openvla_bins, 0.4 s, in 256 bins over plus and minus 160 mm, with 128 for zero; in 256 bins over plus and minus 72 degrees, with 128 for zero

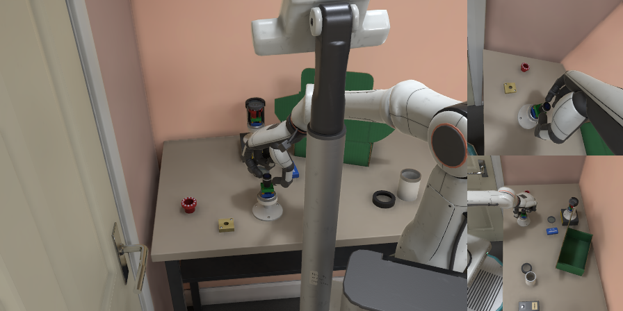R 91 67 1237, 7 82 56, -76 -32 57, 18, tips 24 39 155, 24 95 156, 9 62 106, -14 57 94, -30 56 84. Base. Camera 854, -5 -83 -56

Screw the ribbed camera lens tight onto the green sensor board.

126 128 129 125 92 104 34 128 128 128 128 128 128 128 128 128 128 128 128 128 128 128 128 128 128
